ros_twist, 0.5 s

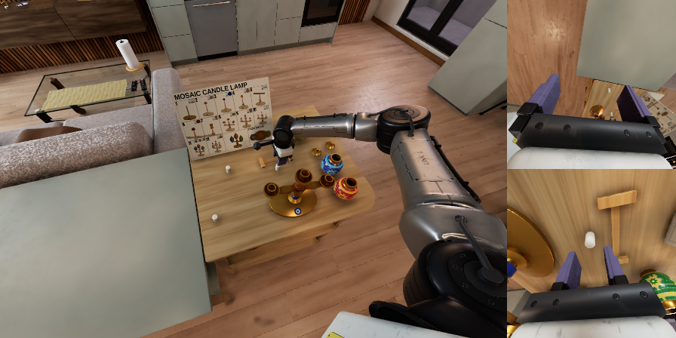R 500 -452 86, 0 0 -100, 91 -42 0, 40. L 420 310 445, 0 0 -100, 93 -36 0, 94. Base. Camera 212 -46 753, 40 -36 -84, -66 -75 0

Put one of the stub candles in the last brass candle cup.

right_twist: {linear: {x: -0.003, y: 0.006, z: -0.080}, angular: {x: 0.00, y: 0.00, z: 0.00}}
right_gripper: {position: 0.040}
left_twist: {linear: {x: 0.000, y: 0.000, z: 0.000}, angular: {x: 0.00, y: 0.00, z: 0.00}}
left_gripper: {position: 0.094}
cmd_vel: {linear: {x: 0.000, y: 0.000}, angular: {z: 0.000}}
